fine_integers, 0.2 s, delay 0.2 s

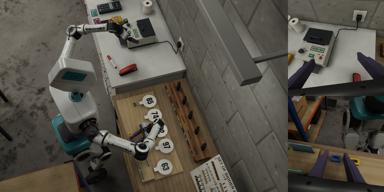R 290 -303 29, -69 14 -70, 21 98 0, 45. L 618 292 361, 61 9 -79, 14 -99 0, 128. Base. Camera -86 -936 2058, 27 39 -88, 86 -51 4
28971,-30316,2945,-2435,-23421,-1000,4472,61847,29194,36124,-29159,-2043,-10097,12800,0,0,0

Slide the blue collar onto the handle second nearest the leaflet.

29005,-30326,2715,-2427,-23432,-1011,0,61848,29217,36119,-29158,-2044,-10097,12800,2,-6,-4
